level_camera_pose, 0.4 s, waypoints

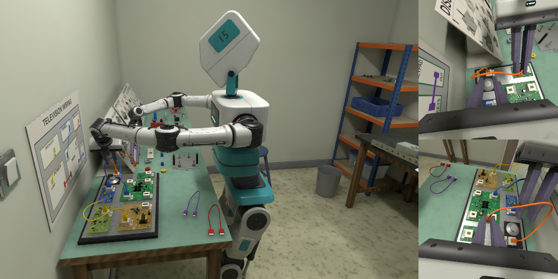R -345 593 1185, 10 74 -67, -99 -1 -15, 13. L -440 574 1142, -9 83 55, 99 1 16, 26. Base. Camera 1565, 1 37 93, 100 -2 0
R414648546510574433401499485013 L390644535491583555599501516026 B500500500

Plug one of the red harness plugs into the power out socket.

R409656536509574433401499485000 L391621532492583555599500515036
